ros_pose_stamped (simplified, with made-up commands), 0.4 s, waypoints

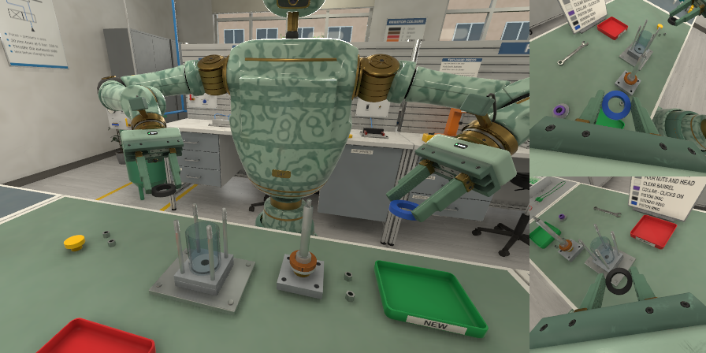R 479 -184 158, 53 51 -67, 70 -72 1, 44. L 480 252 181, 30 -68 -67, -91 -41 1, 48. Base. Camera 858 111 351, -91 -21 -37, -24 97 2
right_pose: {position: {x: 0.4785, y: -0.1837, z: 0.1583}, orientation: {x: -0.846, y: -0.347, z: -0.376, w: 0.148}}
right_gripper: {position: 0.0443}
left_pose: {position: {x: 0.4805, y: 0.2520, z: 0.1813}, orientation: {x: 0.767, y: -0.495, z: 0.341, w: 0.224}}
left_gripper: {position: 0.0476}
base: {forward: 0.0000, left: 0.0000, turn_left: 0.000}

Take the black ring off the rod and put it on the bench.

right_pose: {position: {x: 0.4777, y: -0.2180, z: 0.0771}, orientation: {x: -0.847, y: -0.347, z: -0.376, w: 0.147}}
right_gripper: {position: 0.0343}
left_pose: {position: {x: 0.4806, y: 0.2521, z: 0.1812}, orientation: {x: 0.767, y: -0.495, z: 0.340, w: 0.224}}
left_gripper: {position: 0.0378}
base: {forward: 0.0001, left: 0.0000, turn_left: 0.000}
